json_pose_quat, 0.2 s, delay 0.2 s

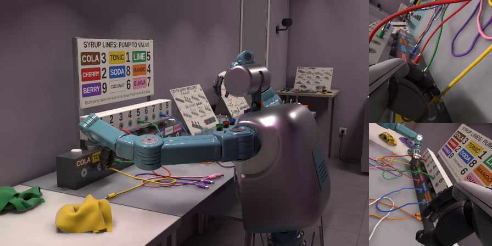R 424 -373 288, 9 18 -98, 58 79 19, 25, tips 15 27 125, 24 66 125, 6 67 126. L 651 269 61, 27 -9 -96, 0 100 -9, 10, tips 17 -34 124, 24 -59 126, 7 -59 125. Base. Camera -343 1550 520, 45 -88 -18, -89 -45 0
{"right": {"position": [0.424, -0.373, 0.288], "rotation": [0.014, 0.305, 0.947, 0.097], "gripper": 0.025, "thumb": [0.015, 0.027, 0.125], "index": [0.024, 0.066, 0.125], "middle": [0.006, 0.067, 0.126]}, "left": {"position": [0.651, 0.269, 0.061], "rotation": [0.137, -0.005, 0.990, -0.045], "gripper": 0.010, "thumb": [0.017, -0.034, 0.124], "index": [0.024, -0.059, 0.126], "middle": [0.007, -0.059, 0.125]}, "base": [0.000, 0.000, 0.000]}

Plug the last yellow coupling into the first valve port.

{"right": {"position": [0.426, -0.373, 0.287], "rotation": [0.013, 0.305, 0.947, 0.097], "gripper": 0.024, "middle": [0.006, 0.066, 0.126]}, "left": {"position": [0.658, 0.272, 0.060], "rotation": [0.141, -0.008, 0.989, -0.045], "gripper": 0.000, "thumb": [0.018, -0.063, 0.111], "index": [0.020, -0.042, 0.119], "middle": [0.006, -0.045, 0.118]}}
